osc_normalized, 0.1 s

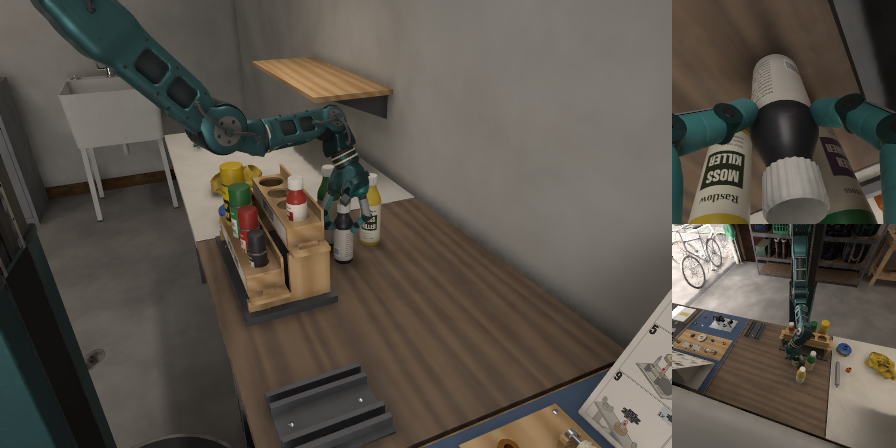R 543 178 106, -6 14 -99, -61 78 15, 41, tips 0 -29 151, 25 14 151, -26 15 151. Base. Camera 269 -741 619, 24 85 -47, 96 -27 -1

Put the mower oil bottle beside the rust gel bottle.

[0.006, -0.002, 0.073, 0.000, 0.000, 0.000, 0.63, 0.000, 0.000, 0.000, 0.000, 0.000, 0.000, 0.000, 0.000, 0.000, 0.000, 0.000, 0.000]
